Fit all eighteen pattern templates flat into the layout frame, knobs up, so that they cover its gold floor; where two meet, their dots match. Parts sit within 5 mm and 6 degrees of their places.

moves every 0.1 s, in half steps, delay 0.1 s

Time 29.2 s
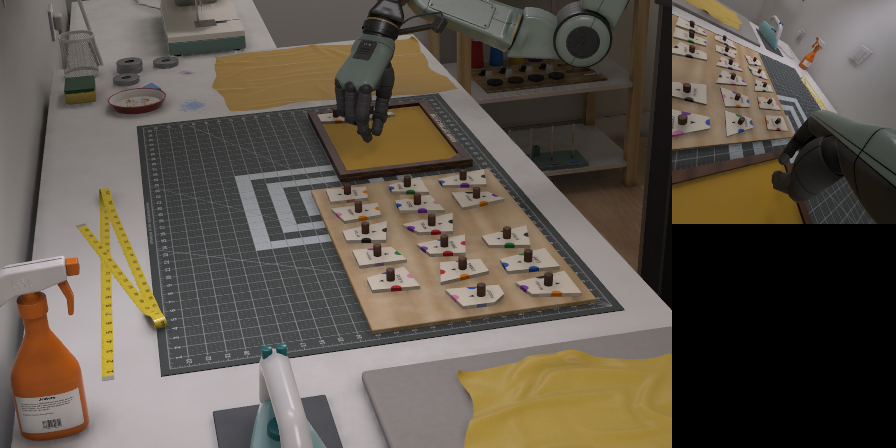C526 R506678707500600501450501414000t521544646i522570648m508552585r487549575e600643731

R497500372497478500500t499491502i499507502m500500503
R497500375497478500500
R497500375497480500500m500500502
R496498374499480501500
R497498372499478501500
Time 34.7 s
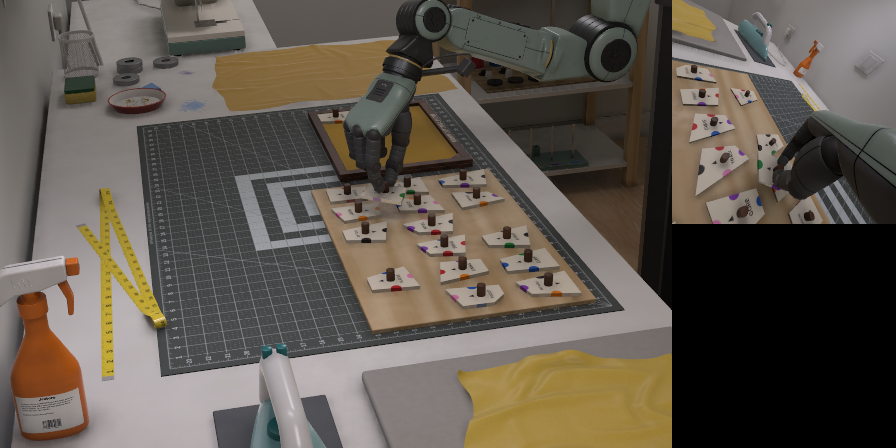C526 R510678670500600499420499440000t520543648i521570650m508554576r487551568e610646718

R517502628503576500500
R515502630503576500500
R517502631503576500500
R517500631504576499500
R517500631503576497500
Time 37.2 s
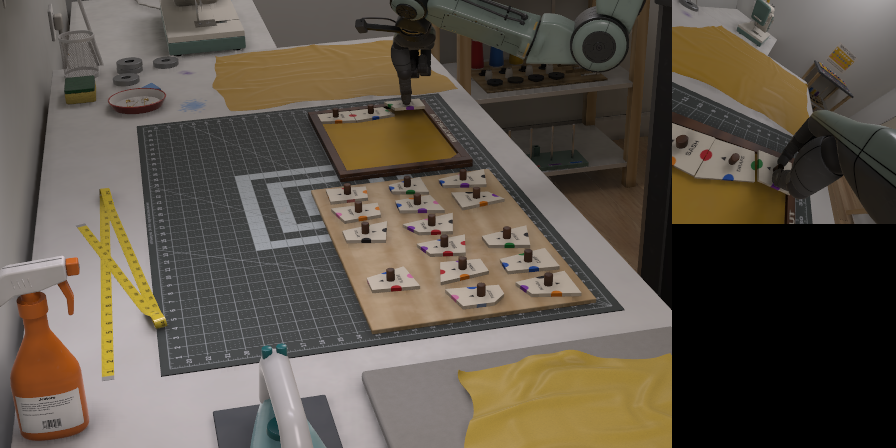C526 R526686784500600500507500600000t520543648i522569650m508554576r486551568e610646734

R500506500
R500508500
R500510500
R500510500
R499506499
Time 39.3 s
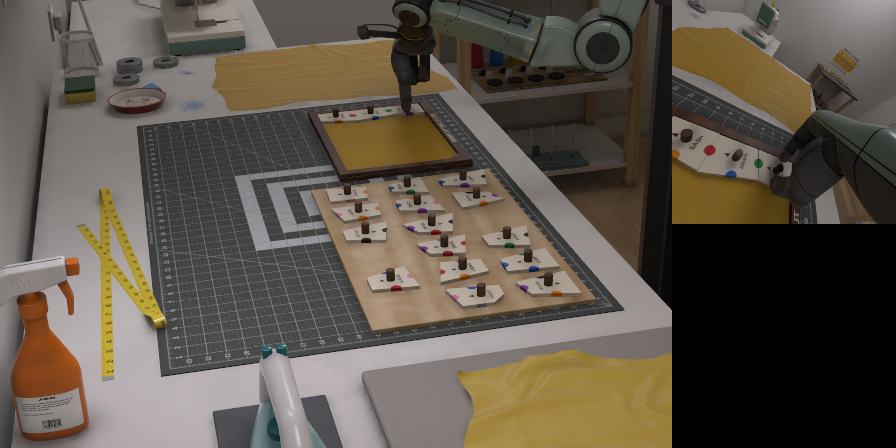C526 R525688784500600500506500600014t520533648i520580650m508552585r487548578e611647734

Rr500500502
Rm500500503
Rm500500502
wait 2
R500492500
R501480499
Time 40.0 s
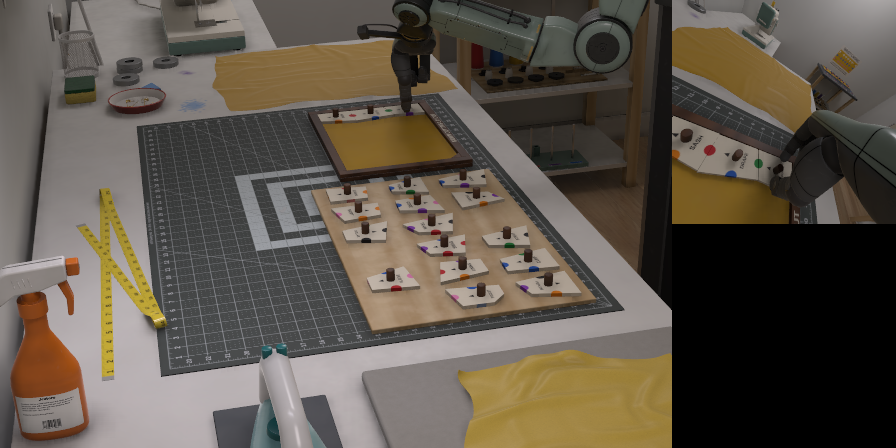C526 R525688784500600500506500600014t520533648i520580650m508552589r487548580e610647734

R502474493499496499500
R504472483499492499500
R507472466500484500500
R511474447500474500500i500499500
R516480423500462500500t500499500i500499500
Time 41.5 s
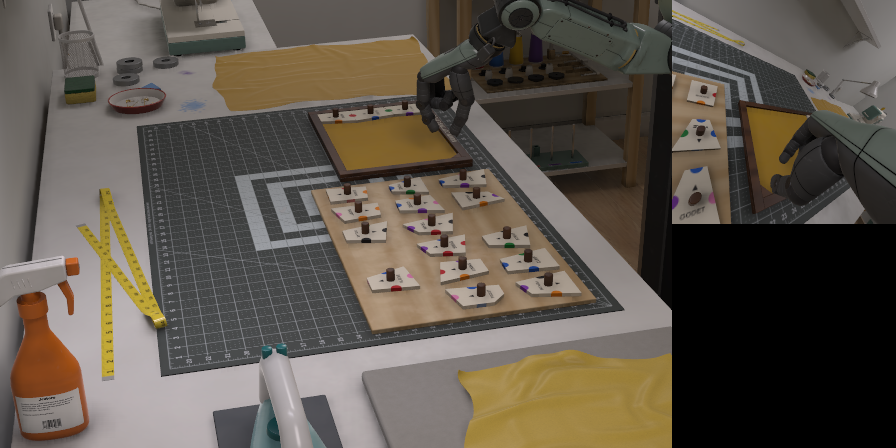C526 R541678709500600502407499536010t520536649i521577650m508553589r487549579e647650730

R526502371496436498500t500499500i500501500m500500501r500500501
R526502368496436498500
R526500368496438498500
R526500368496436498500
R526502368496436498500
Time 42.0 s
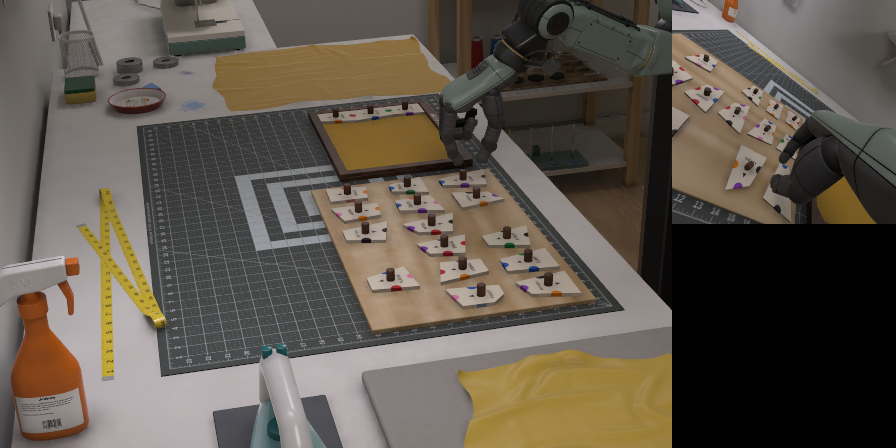C526 R548678674500600502403500476011t519535648i521577650m508553590r487549580e643651730

R527502370496436498500
R526500371496436498500
R524498369496436498500
R526500368496436498500
R526500368497436500500
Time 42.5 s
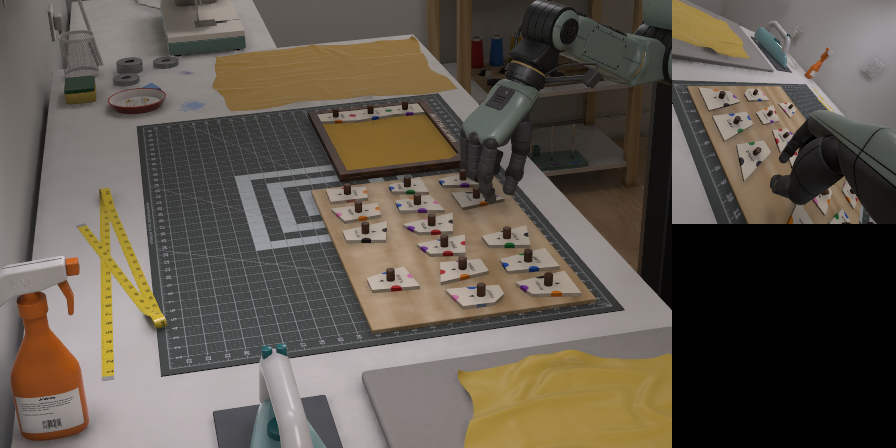C526 R555678642500600501430501429011t519535648i521577650m508553590r487549580e630650719

R524500369497438500500
R523498379497442497500
R522498393497448497500
R517502412496458498500
R512506430496468498500
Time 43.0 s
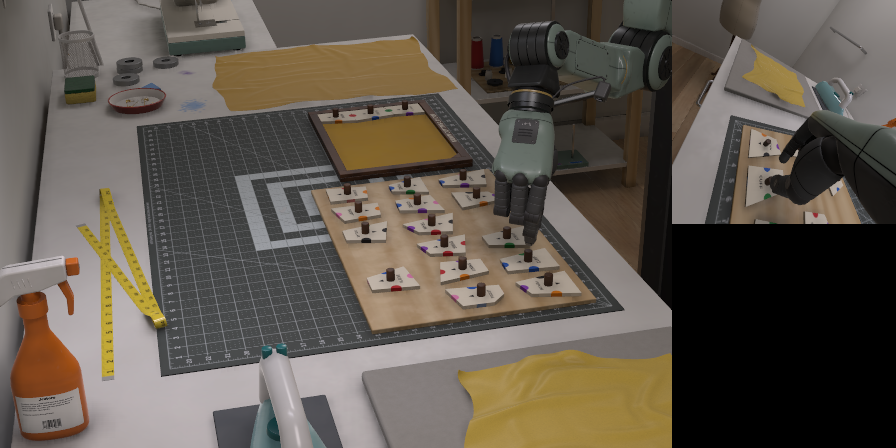C526 R562678609499600501477501403011t519535648i521577650m508553590r487549580e616645701

R509510448497476500500
R506514465497482500500
R502514479499490499500
R501510489499494499500
R502506496
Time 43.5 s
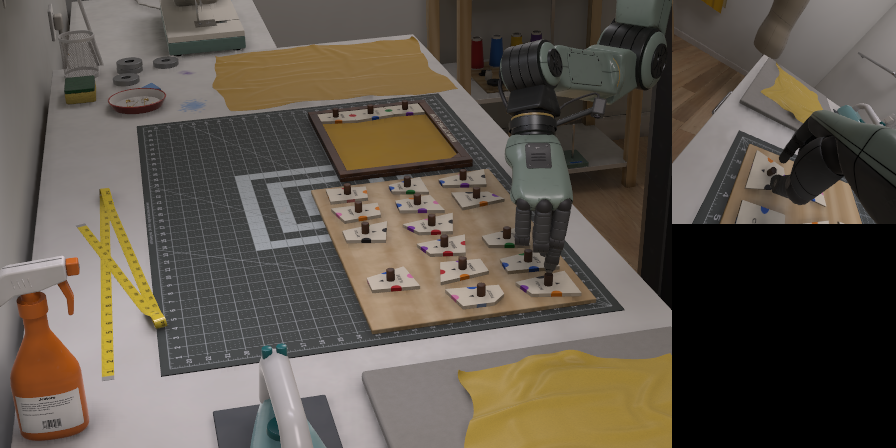C526 R564682598500600501495501400011t519535648i521577650m508553590r487549580e613642695

hold
hold
hold
R499510499
R499520499t500501500i500499500
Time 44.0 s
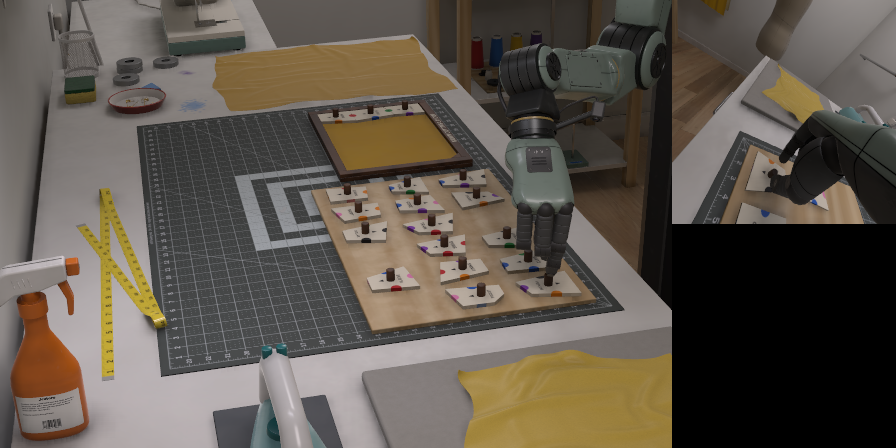C526 R564682598500600500495500400011t519535648i521577650m508553590r487549580e613642695

R500522500t500502500i500498500
R500520500t500506499i500495499m500500497r500500497
R500514500t500502500i500498500m500500499r500499500
R500508500t500499500
Rt500502499i500497499m500499500r500500499
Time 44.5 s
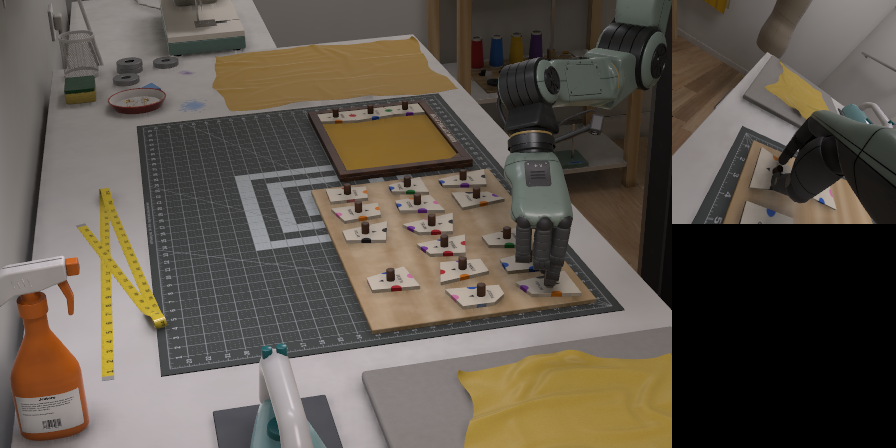C526 R564688598500600500495500400006t520538648i521574650m508553588r487548579e613642695

Rt500501500i500499500m500500501r500501500
Ri500498500
Rt500504499i500496499m500500498r500500499
Rt500500501i500500501m500500501r500500501
Rt500502501i500497501m500500501
Rt500498501i500502501
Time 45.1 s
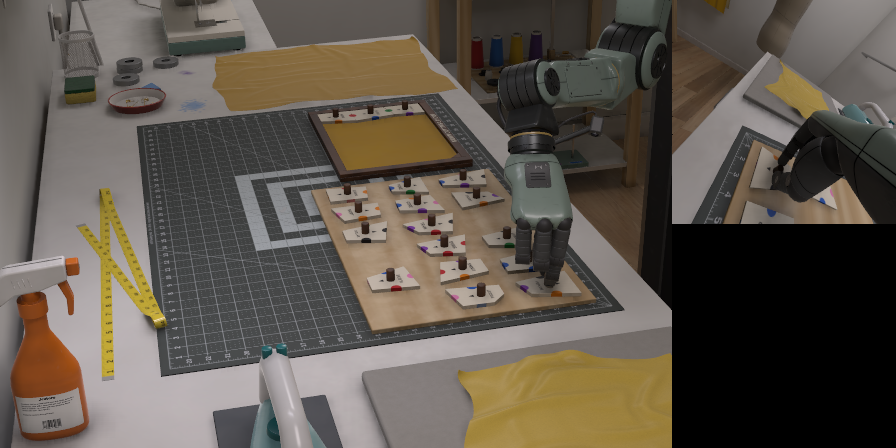C526 R564688598500600500495500400002t520540648i521571650m508552588r487549579e613642695

Rt500505499i501494498m500500499r500500499
Rt501510497i502490497m500500496r500500496
Rt501512497i502489497
Rm500500496r500500496
Ri501491497m500500496r500500497
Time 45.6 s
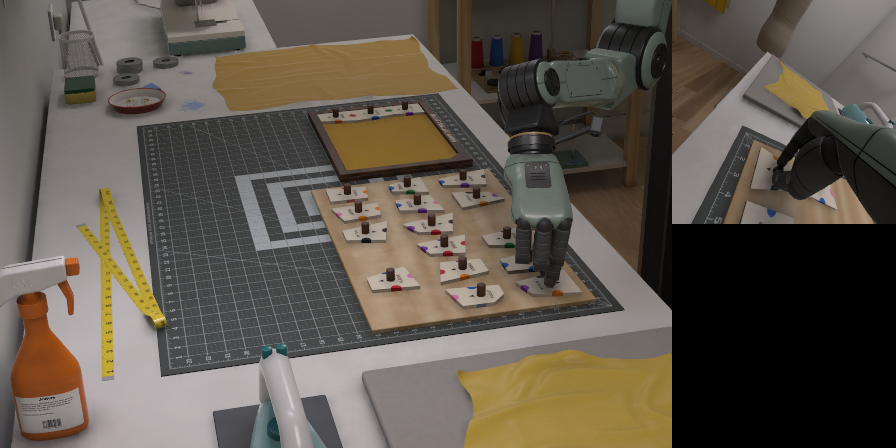C526 R564688598500600500495500400000t520542648i522568650m508552586r487549576e613642695

Rm500500496r500500497
Rm500500496r500500497
Rm500500496r500501497
hold
R501492501m500500497r500501497
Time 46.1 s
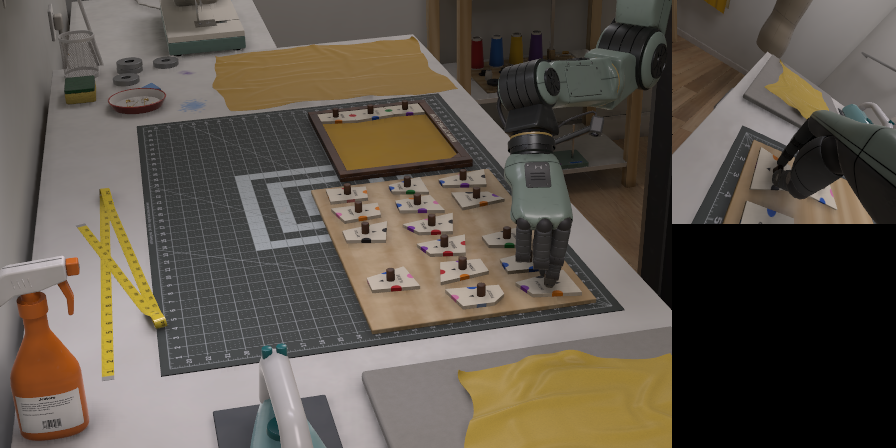C526 R564688598500600500495500400000t519542648i522568650m508553580r487549571e613642695

R500484503m500501497r500501497
R497474506500504500500
R494470514500508500500
R487470531500518500500m500501499r500501499
R481474550500526500500
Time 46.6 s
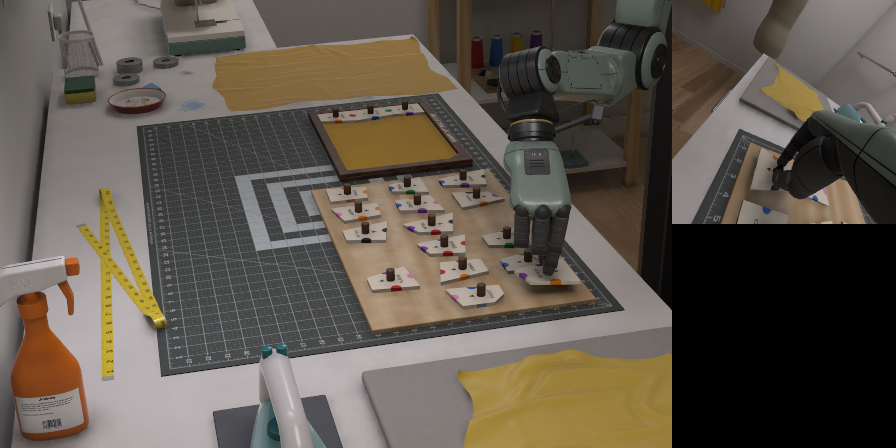C526 R563682600500600500491500400000t519542648i522568650m508554577r487551568e614643697

R471480569500536500500
R463488588501548499500
R456496603501556499500
R452500611503560500500
R451500615503564500500
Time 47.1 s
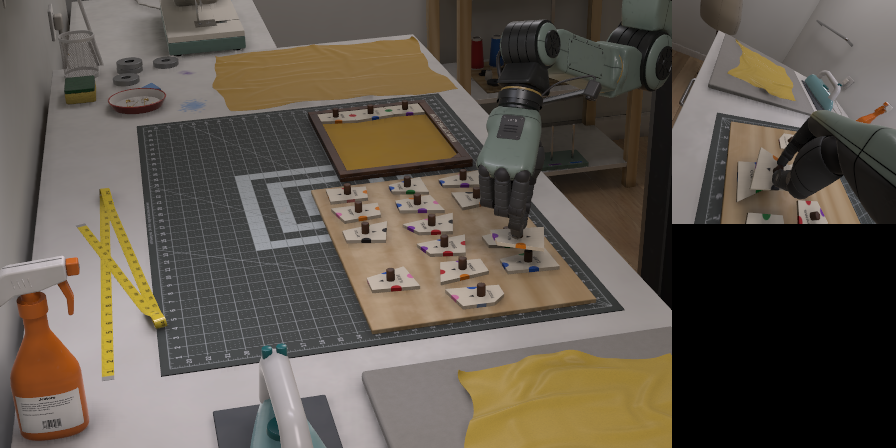C526 R553678623500600499450499414000t519542648i522568650m508555576r487551567e622648712

R451500615501564501500
R451502615501564501500
R452502617503564500500
R451500615503564500500
R451500615504564502500
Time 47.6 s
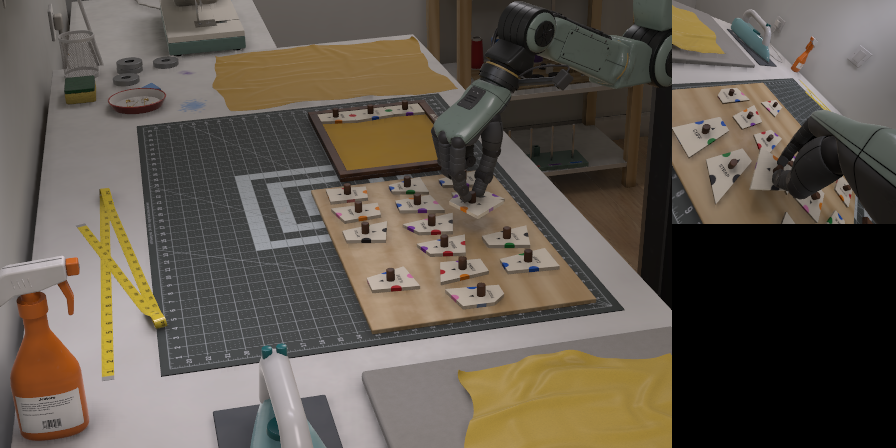C526 R540678655501600499409500458000t519542648i522568650m508555576r487551567e630650721

R449502617504564502500
R449502617503564500500
R451500615503564500500
R451500615503564500500
R449500617503564500500
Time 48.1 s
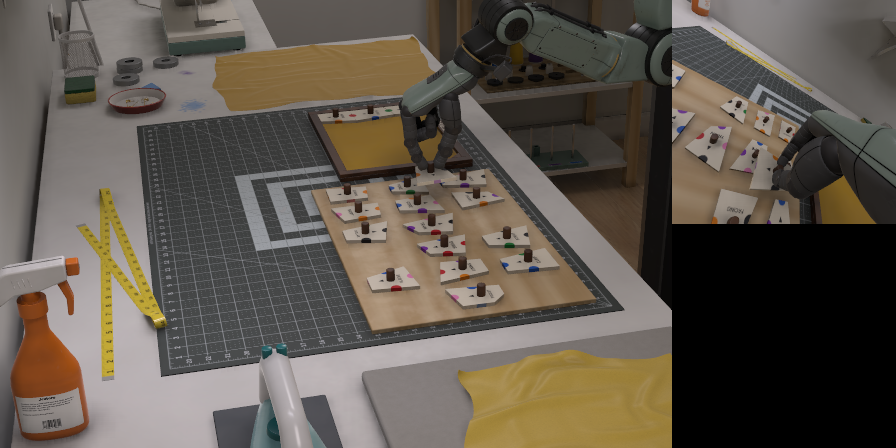C526 R526678687500600498402501518000t519542648i522568650m508555576r487551567e629650723

R449500617504564502500
R449500617506564500500
R451500615504564499500
R449500617503564500500
R449500617503564500500
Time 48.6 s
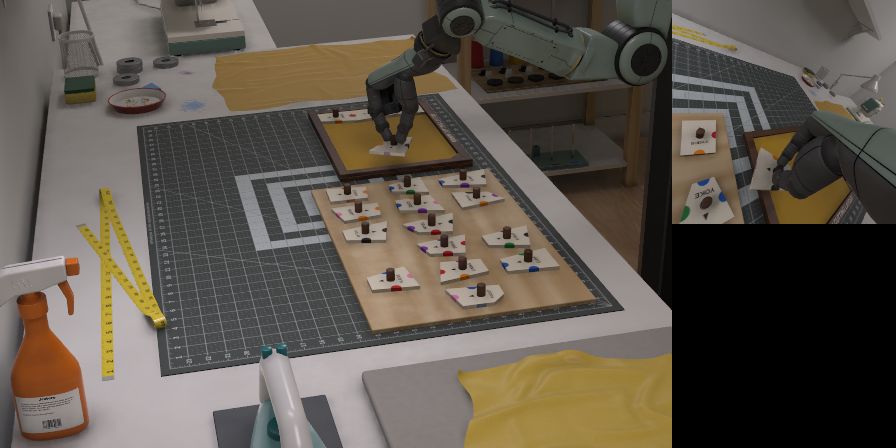C526 R512678723500600499434501575000t519542648i522568650m508555576r487551567e615648722

R449500617503564500500
R451498615503562500500
R454498607503558500500
R459500594503552500500
R465506578503544500500
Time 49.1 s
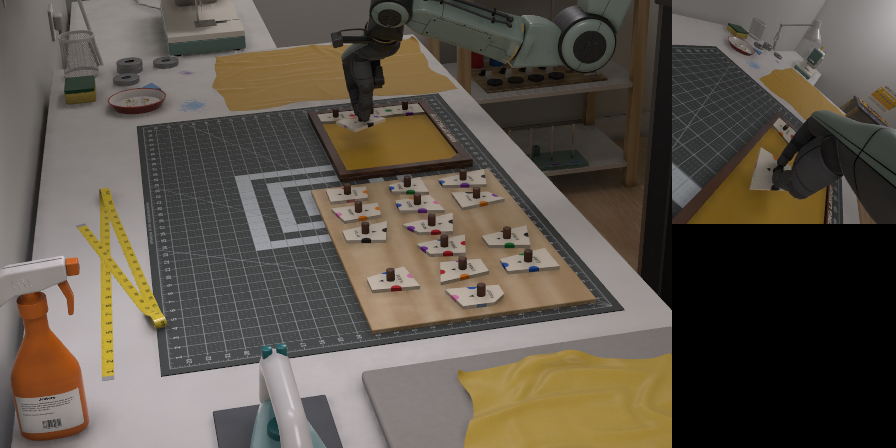C526 R500678750500600499480501598000t519542648i522568650m508555576r487551567e592640726

R473510562503536500500
R481518544501526499500
R487526531500516500500
R491524519501510501500
R495516510
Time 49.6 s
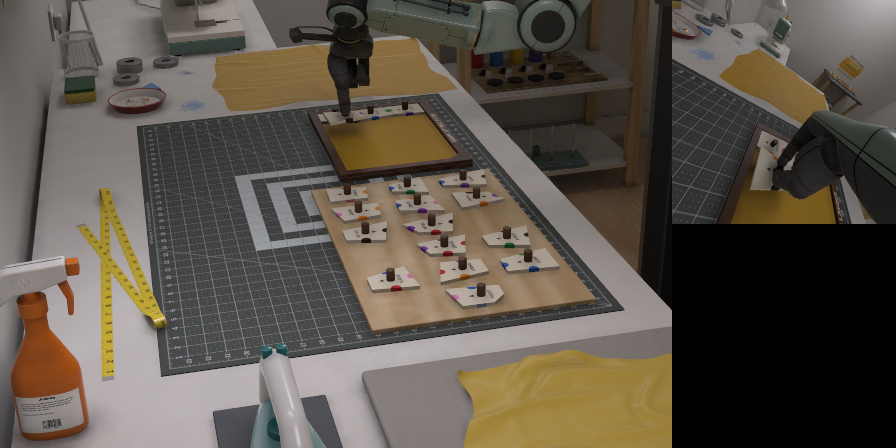C526 R494684764500600500507500600000t519542648i522568650m508555576r487551567e582634730

R498508504501502501500
hold
R500500500500500500500
hold
hold
R500500497500502500500
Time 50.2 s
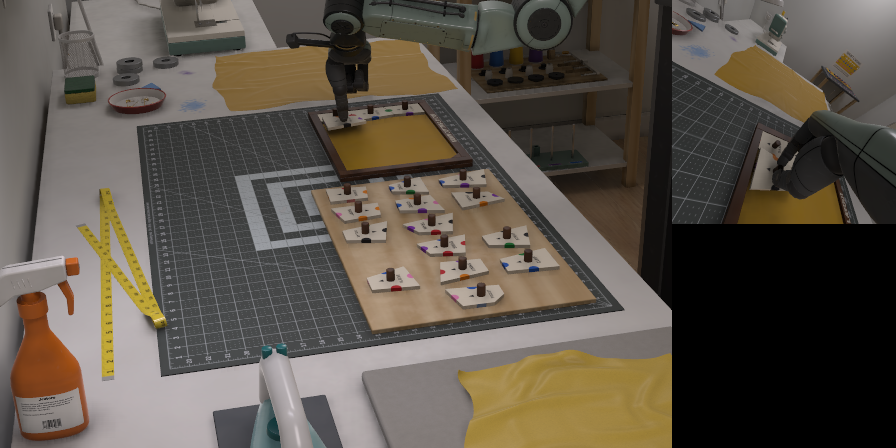C526 R494685765500600500508500600000t519542648i522568650m508555576r487551567e582634730

R500500497500504500500
R500504500
R500508500500502500500
R500510500
R500508500
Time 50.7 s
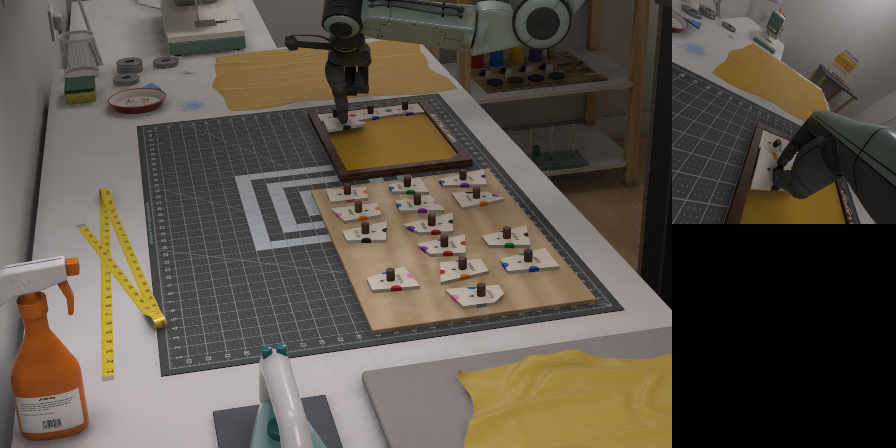C526 R494687764500600500510500599000t519542648i522568650m508555576r487551567e581633730

R497506503
R496502504500498500500
R497500503t502509497
hold
hold
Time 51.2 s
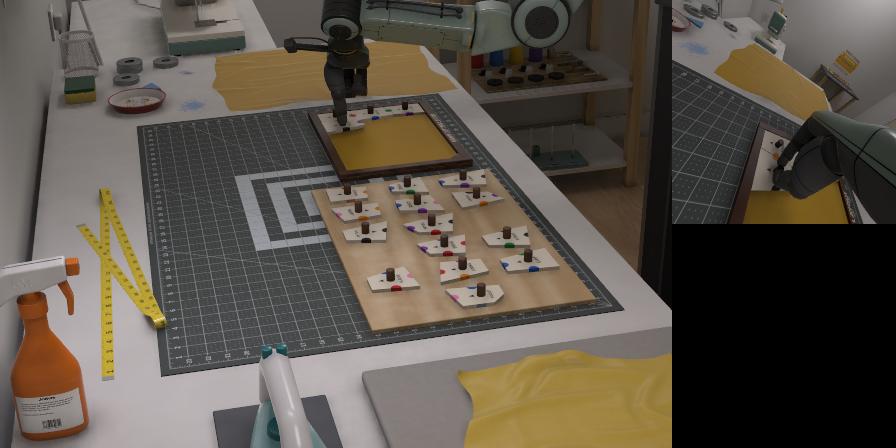C526 R493687765500600500509500600000t519542648i522568650m508555576r487551567e581633730

Rt502505499i501495499
Rt500500501i500501500
Rt500499500
hold
Rt500499500i500501500
Rt500499500
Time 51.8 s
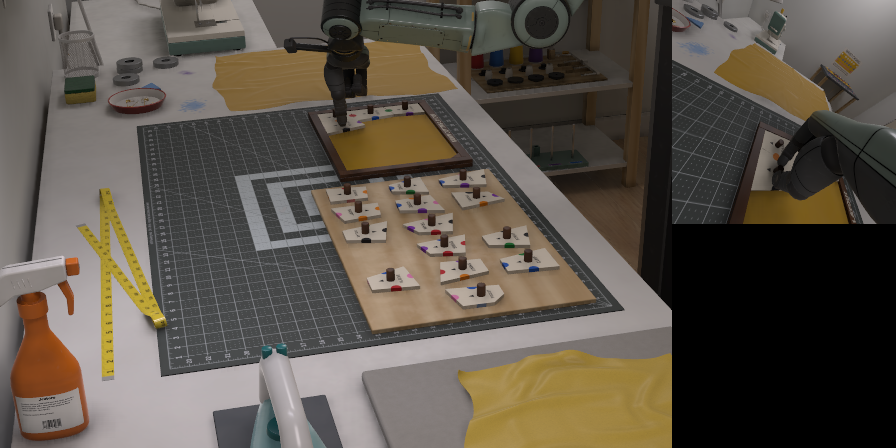C526 R493687765500600500509500600003t519540649i522570650m508555576r487551567e581633730

Rt500495500i499506500m500500501r500500501
Rt501492500i499509500m500501504r500498506
Rm500498508r500499506
Ri499505500m500496507r500499506
Rt500499500m500498507r500499506
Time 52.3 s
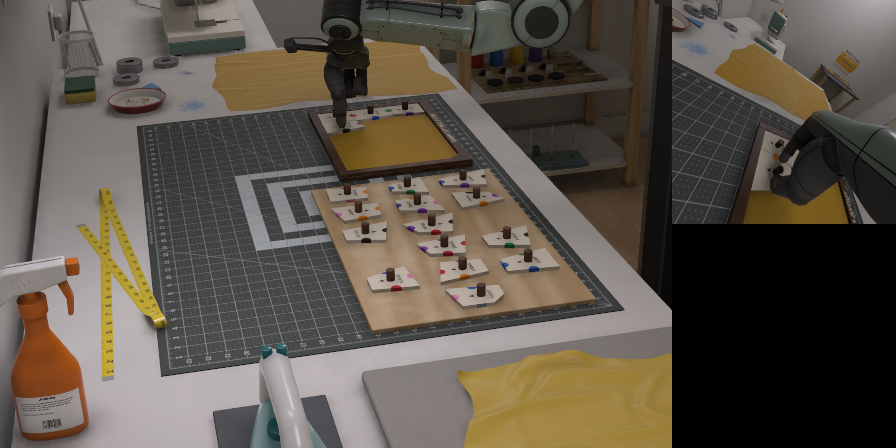C526 R493687765500600500509500600014t520532649i521579650m508552584r487550574e581633730

Rm500500506r500499506
Rr500499504
hold
hold
R500492500r500500501
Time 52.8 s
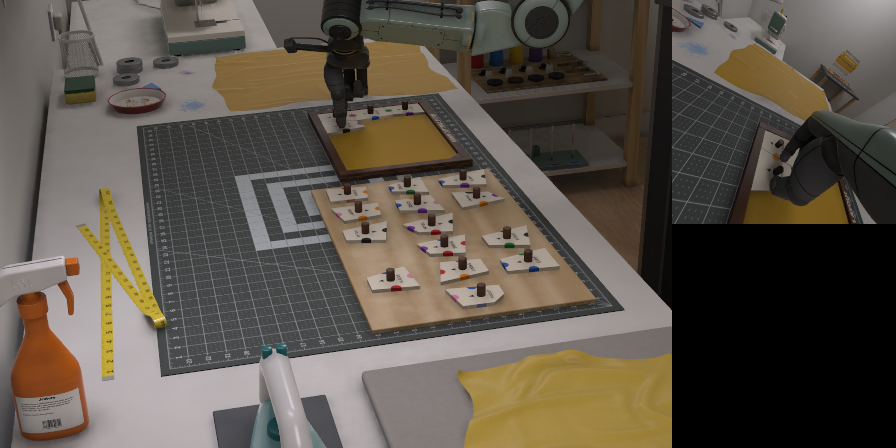C526 R493687765500600500509500600015t519532649i520580650m508552589r487549579e581633730

R500484500
R503476494500496500500m500500501
R505472485500492500500
R510472466500484500500
R514474450500474500500t500502500i500498500
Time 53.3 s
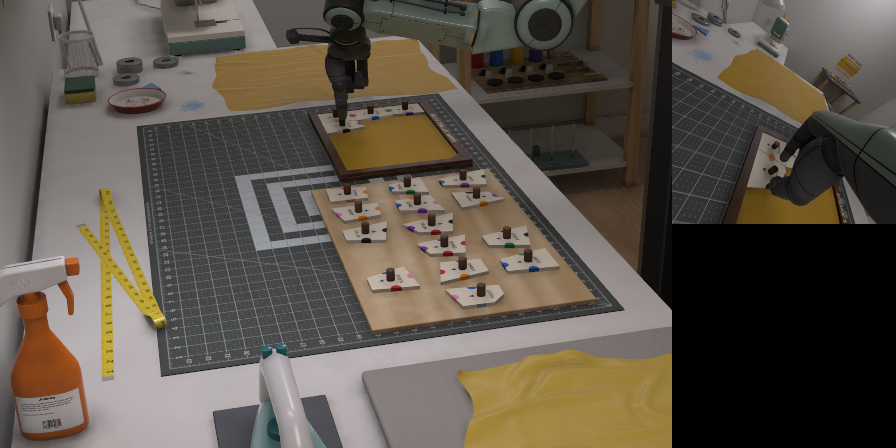C526 R494681761500600500502500600015t519532649i520580650m508552590r487549580e583635728

R519482429500464500500t500503499i500497499m500500499r500500499
R525490409500454500500t501507499i501493499m500500497r500500497
R530496394500446500500t500501500i500499500m499500500r500499500
R534500383499440499500t500503500i500497500m499500500r500500499
R534502380499438499500t499497501i499503501m500500502r500500502
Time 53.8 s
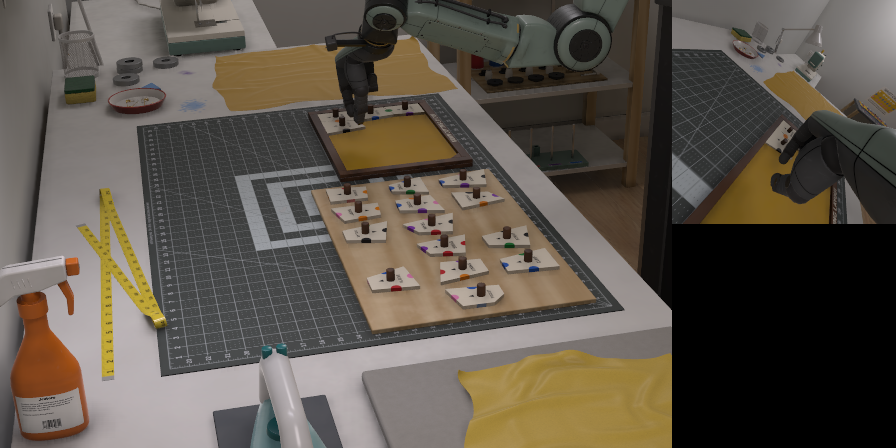C526 R501678735500600500458500591008t520536648i521576650m508552589r487548579e601643722

R534502380500438500500
R532500378500436500500i500502500
R532500378497436500500t500499500
R534502380496438498500
R534502380497438500500
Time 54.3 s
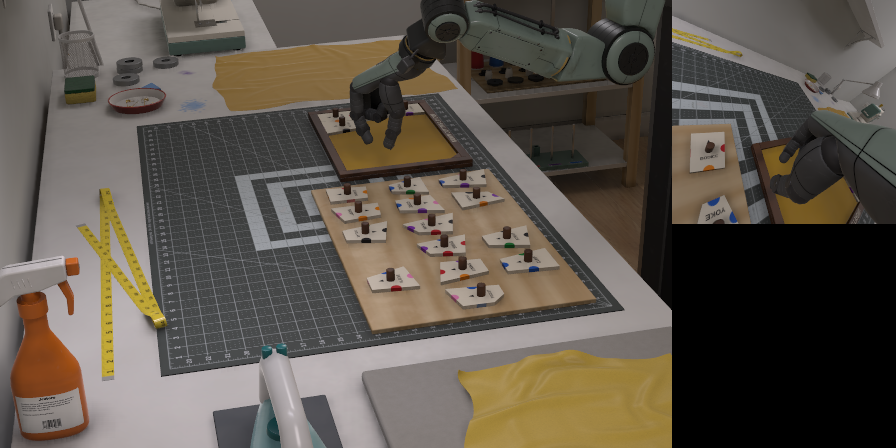C526 R511678702500600501414499551011t519535649i521577650m508552590r487549580e616648719

R532502378497436500500
R534500377497436500500
R534500377497438500500
R532500378499438499500
R532502378497436497500
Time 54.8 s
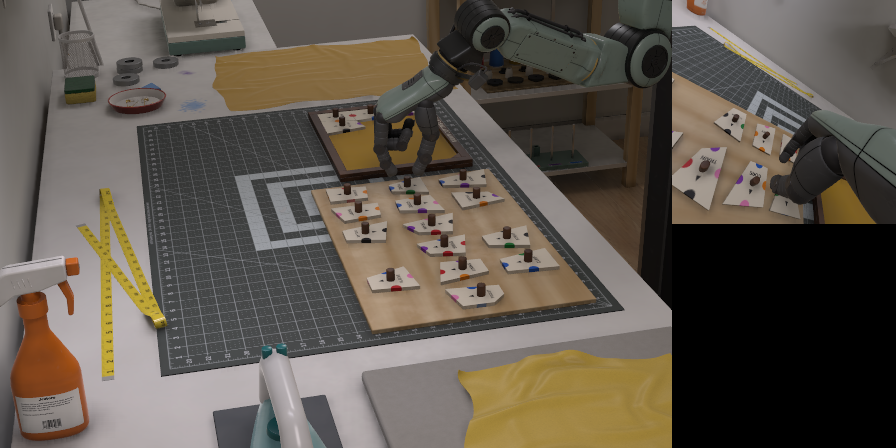C526 R520678669499600502400500493011t519534649i521578650m508552590r487549580e620648716

R531502380496438498500
R528500388496442498500
R527500399497448500500
R522502417497458500500
R517508436496466498500
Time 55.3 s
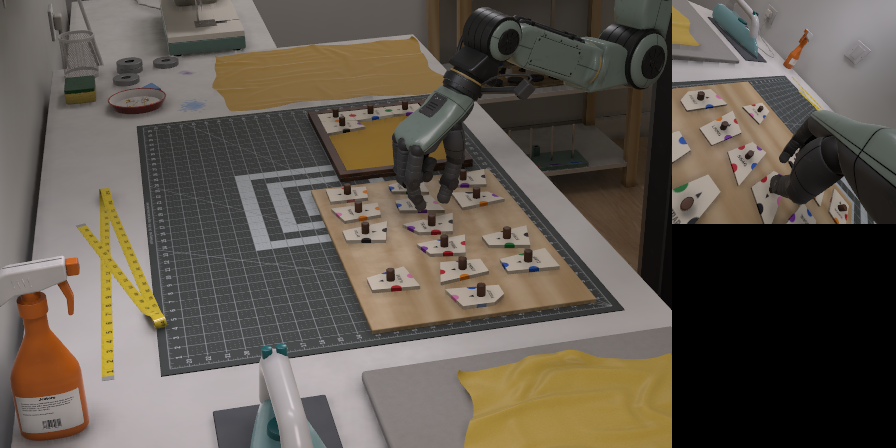C526 R528679640499600501416500445011t519534649i521578650m508552590r487549580e616647710

R512512451496476498500
R507516466499484499500
R504512480499490499500
R502510490497494500500
R502506496
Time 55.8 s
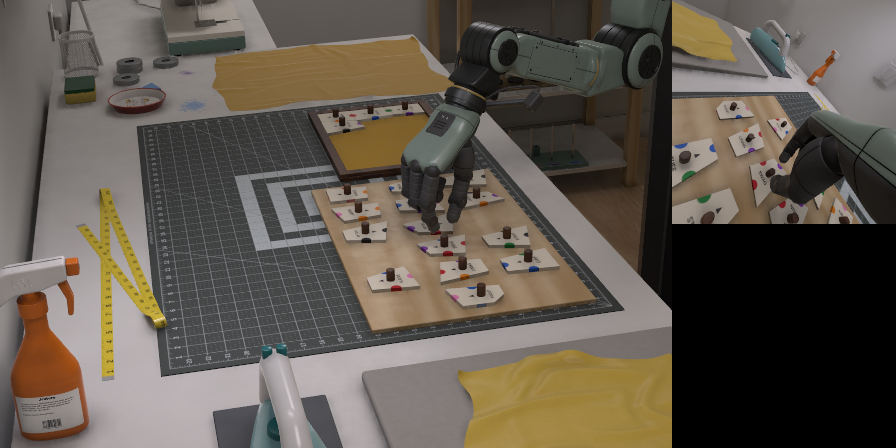C526 R530682632500600500426500433011t519534649i521578650m508552590r487549580e614646708

R501502499500500500500
hold
hold
R500512500
R500522500t500502500
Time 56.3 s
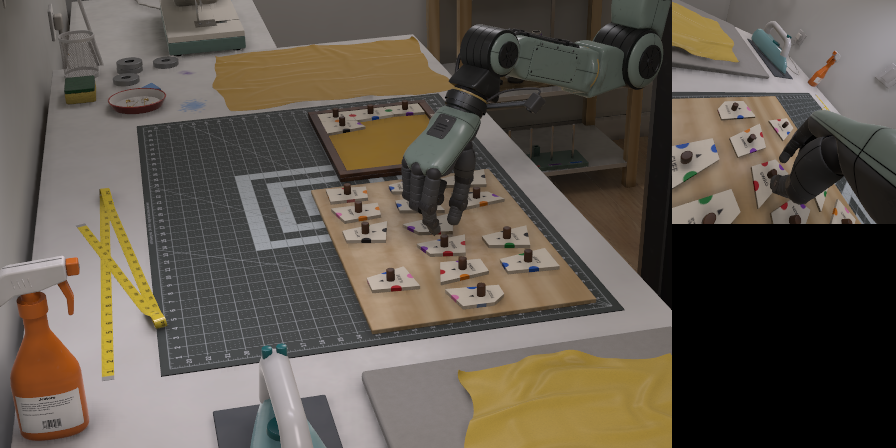C526 R530684632500600500426500433011t519535649i521578650m508552590r487549580e614646708

R501524501
R500518500t500506499i500496499m500500498r500500498
R500514500t500503500i500498500m499500500r500499500
R500508500t500503500i500497500r500499500
R500504500i500498501m500500501r500500501
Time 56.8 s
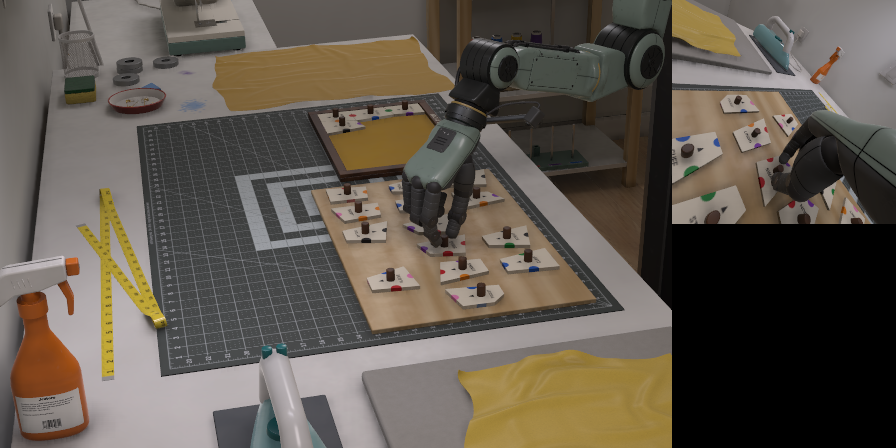C526 R530688632500600500426500433005t519539649i521575650m507552589r487548580e615646708

Rt500502500i500499500
Rt501507498i501495498m500500497r500501498
Rt500501500i500498500m500500501r500501500
Rt500503500i500498501m500500501r500500501
Rt500499500i500502500m500500501r500500501
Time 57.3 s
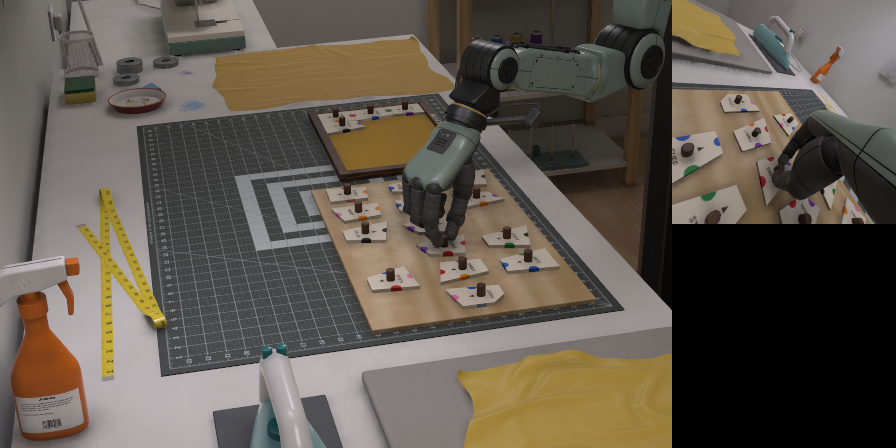C526 R530688632500600500426500433001t520542648i521572650m508552590r487549580e615646709

Rt500506499i501495499m500500498r500500498
Rt500510497i501491497m500499496r500500496
Rm500500496
Rm500500496r500500496
Rt501508498m500500496r500500497
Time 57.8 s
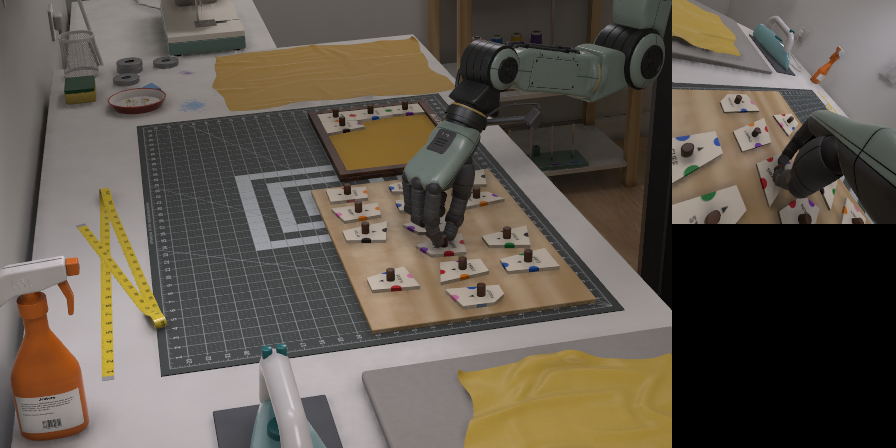C526 R530688632500600500426500433000t519544648i521571650m508552585r487549576e615646709

Rm500500496r500500497
Rt502508498m500500496r500501497
hold
R500498500m500500496r500501497
R500492500
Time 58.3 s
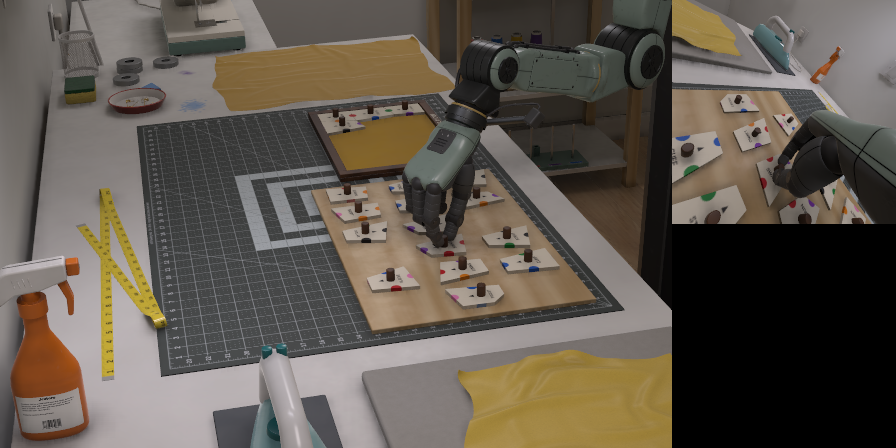C526 R530688632500600500426500433000t520544648i521571650m508553579r487550571e615646709

R499484501m500500497r500501497
R498476507m500501498
R498470515
R496470534m500501498r500501499
R493474552
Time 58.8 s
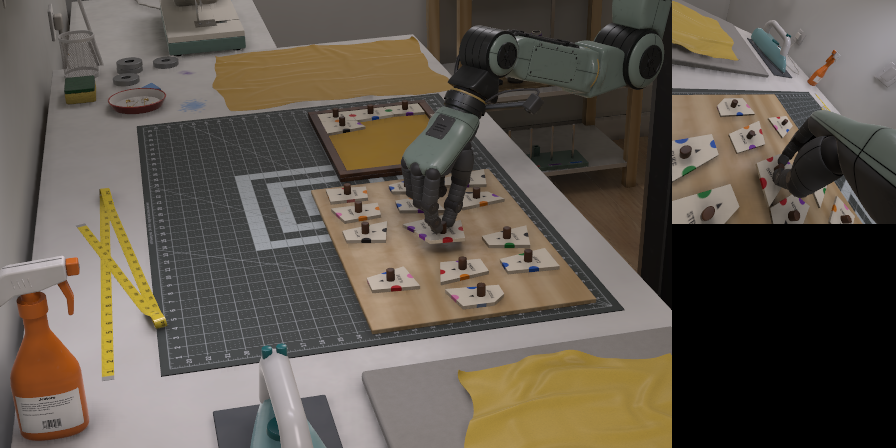C526 R530681636500600500426500433000t520544648i521571650m508554576r487551568e615646710

R490482575500502500500
R487490593
R485496608501504499500
R483498618
R482500622501502499500
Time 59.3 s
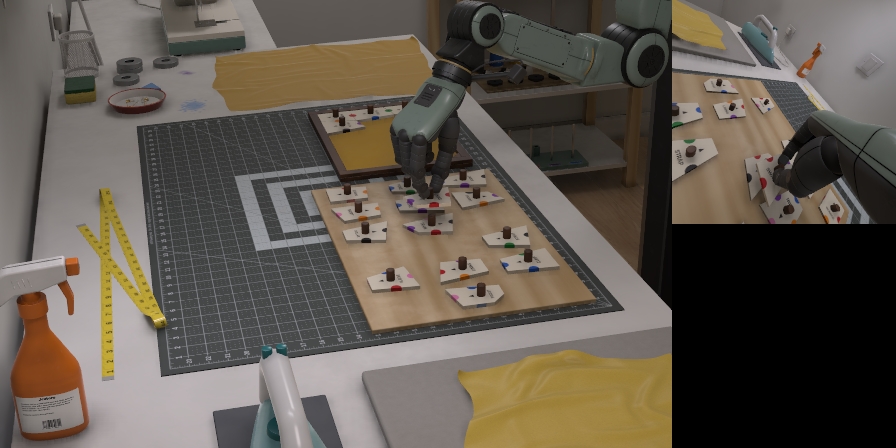C526 R526678662500600500424500435000t520544648i521571650m508554575r487552568e620649719

R480500624500504500500
R483502624
R482502622503504500500
R482500622
R482500622501502499500
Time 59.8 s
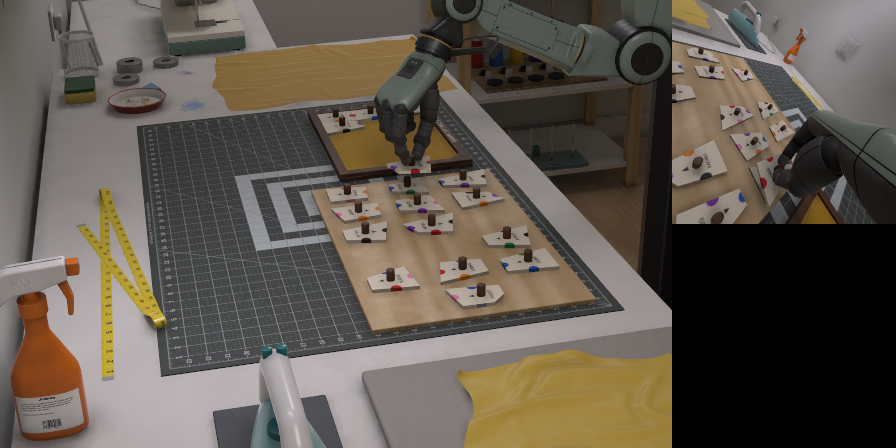C526 R521678696499600499422499437000t520544648i521571650m508554575r487552568e623650726

R480502624501504499500
R480502624
R483500624
R482500622503504500500
R480500624
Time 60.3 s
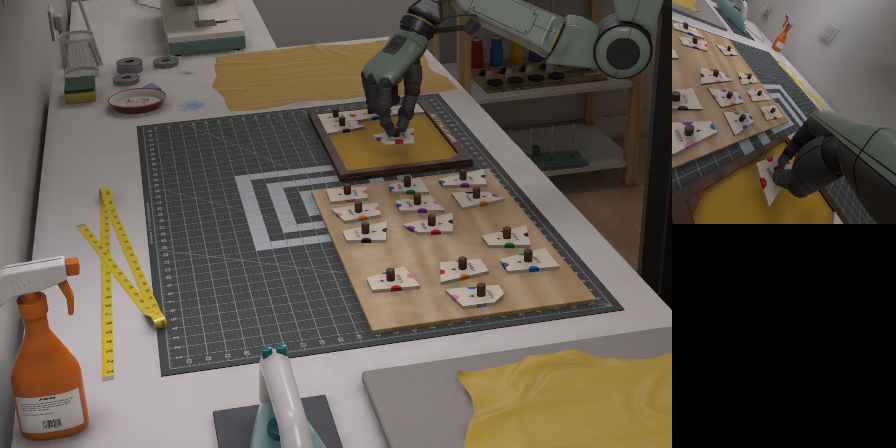C526 R516678733499600499420499439000t520544648i521571650m508554575r487552568e617648733

R482500622501504499500
R484500612
R486500600
R488504582503502500500
R491512565503504500500
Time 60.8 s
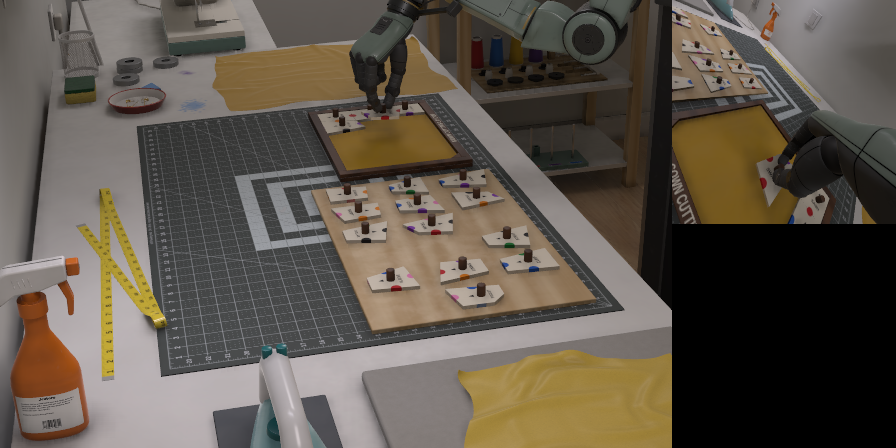C526 R512679759499600499419499441000t520544648i521571650m508554575r487552568e607644743

R494522546
R494526532
R496524520
R499518511
hold
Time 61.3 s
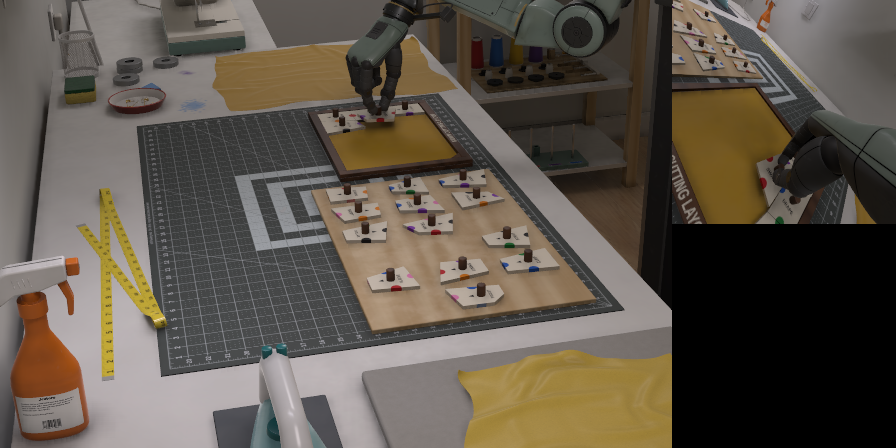C526 R511685768500600500419500442000t520544648i521571650m508554575r487552568e606643747

R500502500
hold
hold
R500502500500498500500
R500504500
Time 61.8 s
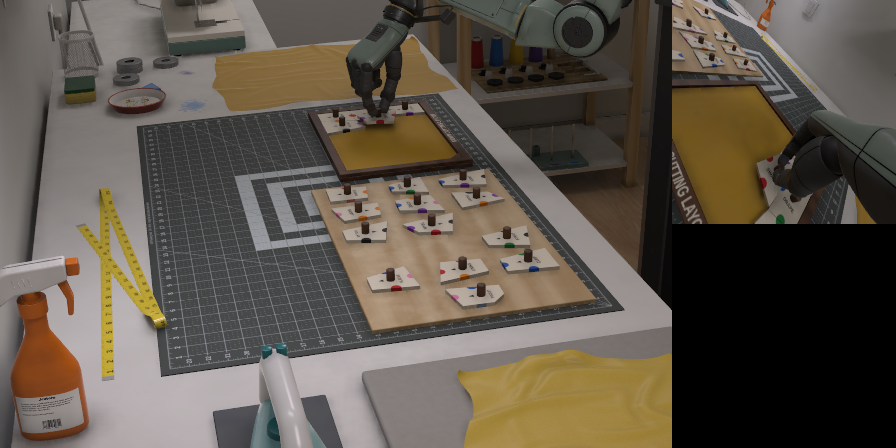C526 R511686768499600500419500441000t520544648i521571650m508554575r487552568e606643747

R500506500500498500500
R500508500
R500510500
R500508500
R497504500
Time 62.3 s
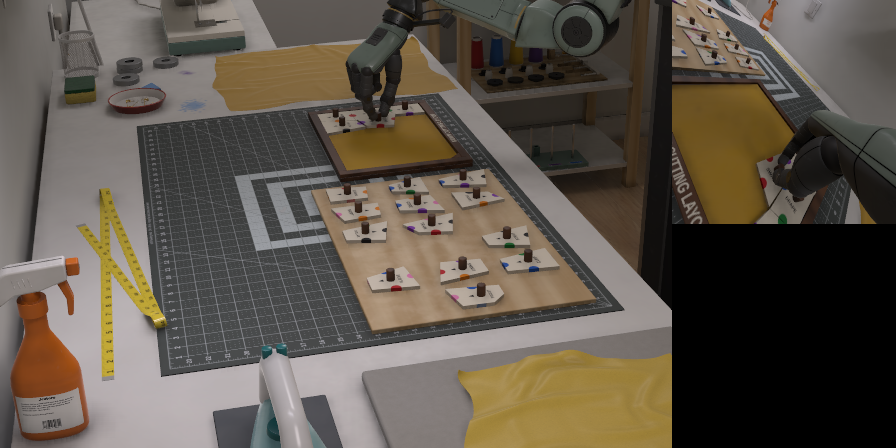C526 R511688768500600500420500440000t520544648i521571650m508554575r487552568e605643747

R496502501
R496500501500498500500
hold
hold
hold
Rt501504499i501496499
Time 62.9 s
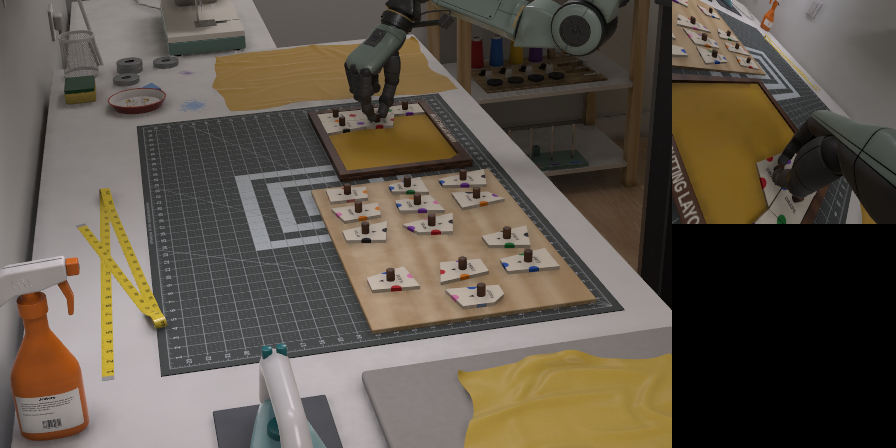C526 R510688768500600500420500440000t520544648i521571650m508554575r487552568e605643747

Rt500501500i500500501
Rt500499500i500501500
hold
Rt500499500i500501499
Rt500499500i500501500
Rt500495500i499505500m500500501r500500501
